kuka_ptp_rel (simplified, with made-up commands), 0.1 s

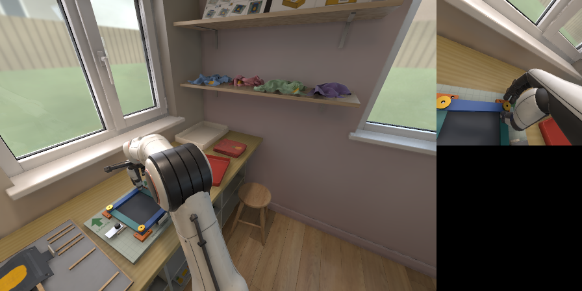R joints 6 23 91 -10 34 -6, 755 -48 868, -1 1 -100, 99 -13 -1, 30, tips 22 41 176, 33 92 178, 9 92 177, -14 57 93, -30 55 85. Torso joints 359. Base. Camera 9 95 1452, 64 -59 -49, -68 -73 0

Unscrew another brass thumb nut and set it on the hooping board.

PTP_REL {A1 -1.13, A2 0.19, A3 -0.24, A4 -6.59, A5 1.60, A6 9.40}
GRIP(30.5)
